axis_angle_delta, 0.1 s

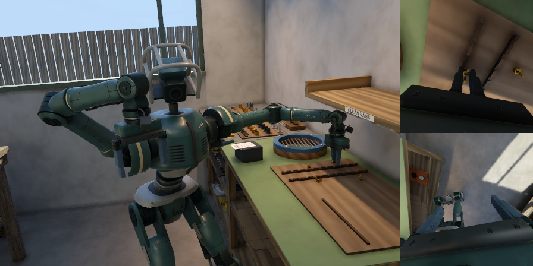R 383 -323 315, 0 0 -100, 0 -100 0, 110. L 367 625 48, 1 1 -100, 93 -36 1, 15. Base. Camera 1108 -655 623, -78 56 -28, 60 80 -7

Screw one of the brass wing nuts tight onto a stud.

right position: 0.0 0.0 0.0
left position: -5.0 -2.8 0.4; rotation: -0.06 0.01 1.00 11.0; gripper: 0.0
base: 0.0 0.0 0.0
